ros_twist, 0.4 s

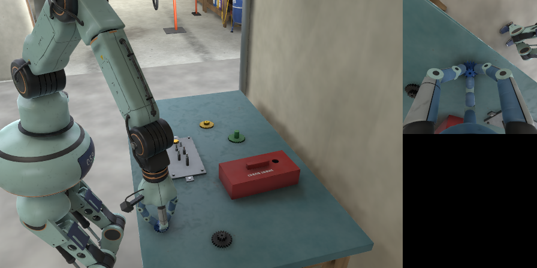R 363 -340 20, 0 -1 -100, -31 95 -1, 19, tips 0 -17 146, 15 9 146, -15 9 146. Base. Camera 479 -941 648, -1 85 -52, 100 0 -2

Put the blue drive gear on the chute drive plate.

twist: {linear: {x: 0.005, y: 0.091, z: 0.058}, angular: {x: 0.00, y: 0.00, z: 0.08}}
gripper: {position: 0.004}
thumb: {thumb_x: 0.000, thumb_y: -0.003, thumb_z: 0.002}
index: {index_x: 0.001, index_y: 0.000, index_z: 0.003}
middle: {middle_x: -0.002, middle_y: 0.000, middle_z: 0.001}
cmd_vel: {linear: {x: 0.000, y: 0.000}, angular: {z: 0.000}}
